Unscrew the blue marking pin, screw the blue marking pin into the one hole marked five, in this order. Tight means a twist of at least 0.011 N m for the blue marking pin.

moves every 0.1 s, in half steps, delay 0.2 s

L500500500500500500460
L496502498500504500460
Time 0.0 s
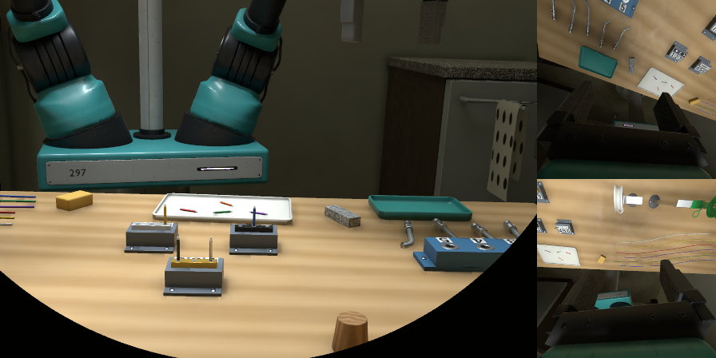C514 R404484406500600501404500473094 L537502431499600500404499473094

L492504497500512500460
L481508492498526500460
L468512487496542498460
L456518483494556499460
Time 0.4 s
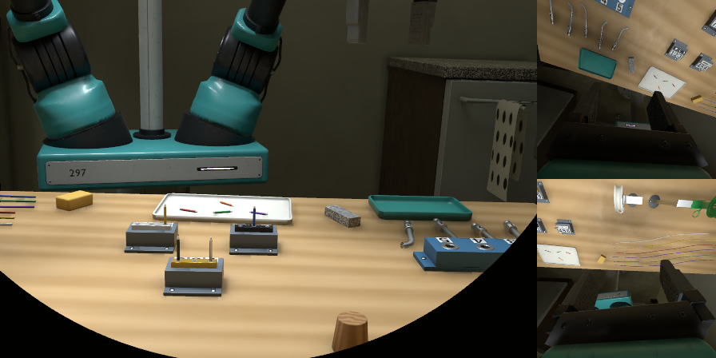C514 R404484406500600501404500473094 L535502431499600499401499483062

L450520481492566501460
L450524479492570503465
L447526477492572503500
L447528477494570503500
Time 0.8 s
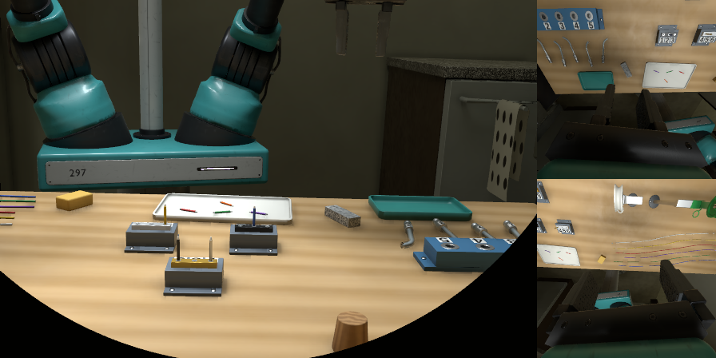C514 R404484406500600501404500473094 L524507427497600494405499530026

L450526481494570505500
L450530481495570507500
L450532481495572507500
L454534481495570507500
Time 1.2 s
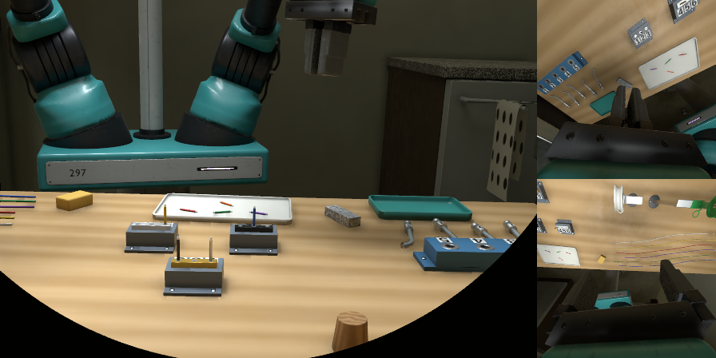C514 R404484406500600500404500473094 L513513422491599493434499575008

L456536481497570506500
L458540482499570508500
L460542484499570508500
L464544486499570508500
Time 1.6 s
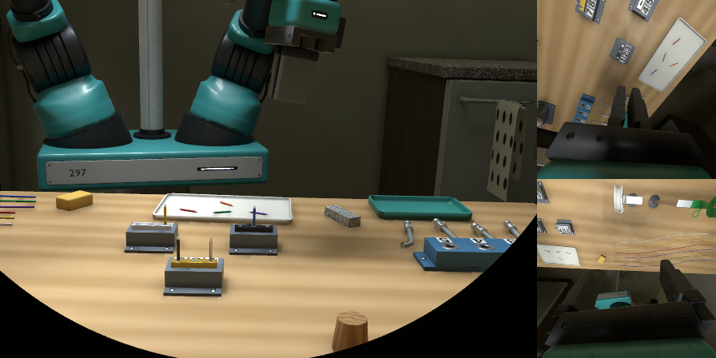C514 R404484406500600500404500473094 L504520419484599497476499597008

L468548485501572508500
L474552487503572508500
L481554488503572508500
L487552489503552506500
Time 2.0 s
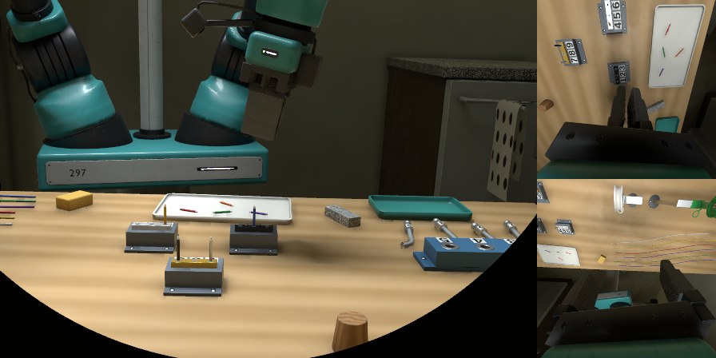C514 R404484406500600500404500473094 L496530415478597507529499596008

L493544493500524502500
L498530496
L500518496500500500500
L500510498
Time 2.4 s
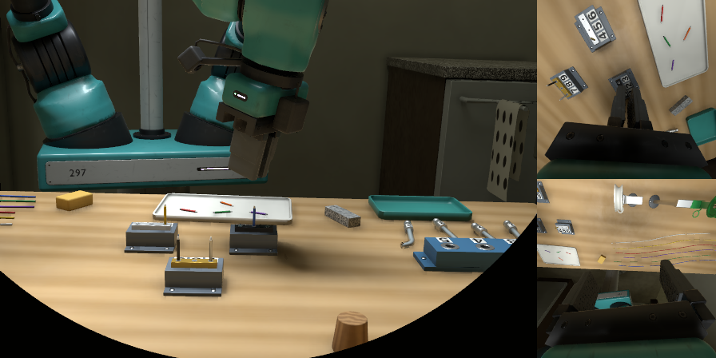C514 R404484406500600500404500473094 L494541414479597515557500582008

hold
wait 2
L498502500
L496506500
L496512500
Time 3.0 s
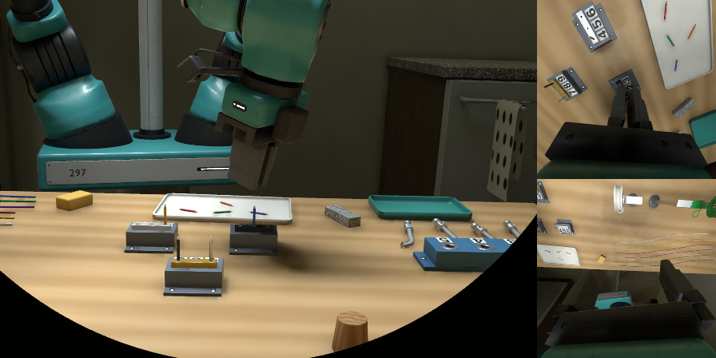C514 R404484406500600501404500473094 L494542413479597515557500582008

L498518500
L498520500
L500520500
L500520500
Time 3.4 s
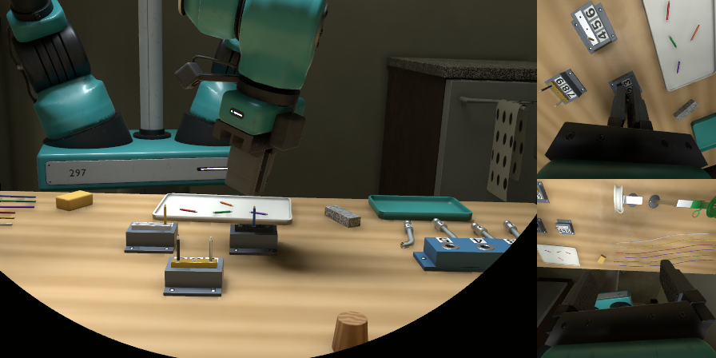C514 R404484406500600501404500473094 L493545413479597515557500582008

L500522500
L500520500
L500516500
L500510500498500500500
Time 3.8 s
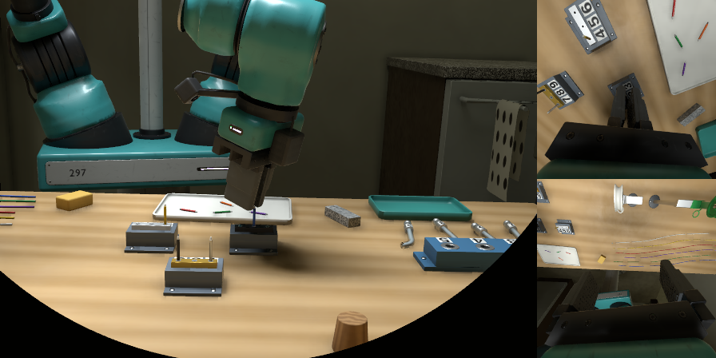C514 R404484406500600501404500473094 L493550413479597515557500582008

L500506500
hold
hold
L500500498500488500492
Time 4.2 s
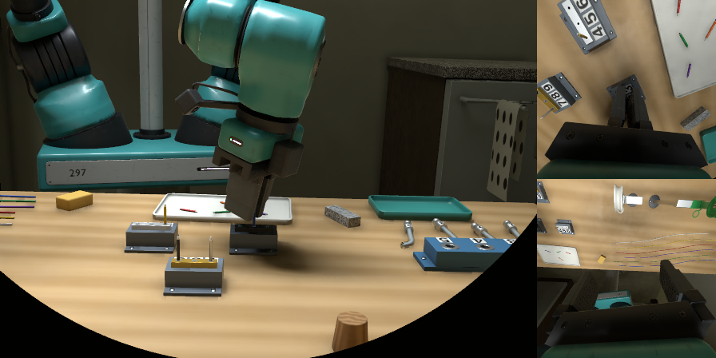C514 R404484406500600501404500473094 L493552413479597514557500582008

L498500496500472500500
L497500494500450500500
L497500490500428500500
L497500490500418500500
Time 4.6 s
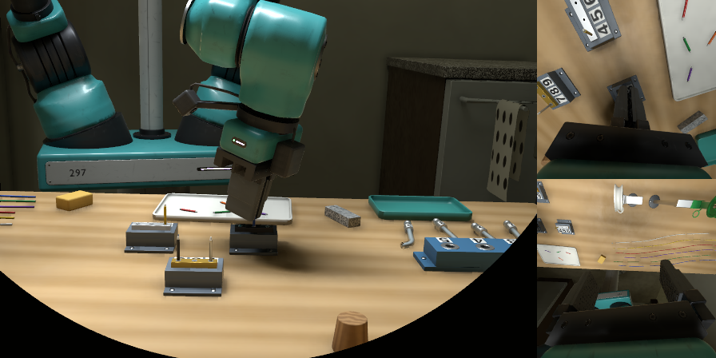C514 R404484406500600501404500473094 L493552413477597511544500590002

L499500490500416500500
L501500490500418500500
L501500490500416500500
L503500492500416500500
